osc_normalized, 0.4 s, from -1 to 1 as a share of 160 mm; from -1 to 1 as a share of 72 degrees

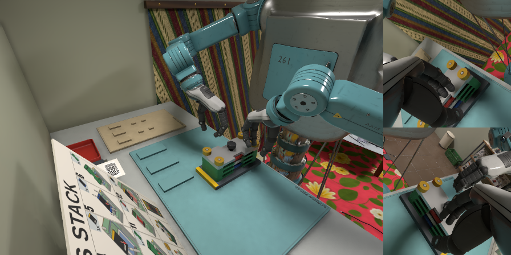R 406 -68 123, 0 0 -100, -33 94 0, 31, tips 15 24 124, 24 70 125, 6 70 126. L 362 71 123, 1 1 -100, 21 98 1, 31, tips 15 -24 124, 23 -69 126, 6 -70 125. Base. Camera 752 323 443, -49 -70 -52, -82 57 0

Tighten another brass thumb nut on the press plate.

[0.270, 0.236, -0.023, -0.001, -0.003, 0.093, 0.35, 0.000, 0.000, 0.000, 0.000, 0.000, 0.000, 0.000, 0.000, 0.000, -0.275, -0.232, -0.017, 0.005, -0.003, 0.081, 0.34, 0.000, 0.000, 0.000, 0.000, 0.000, 0.000, 0.000, 0.000, 0.000, 0.000, 0.000, 0.000]
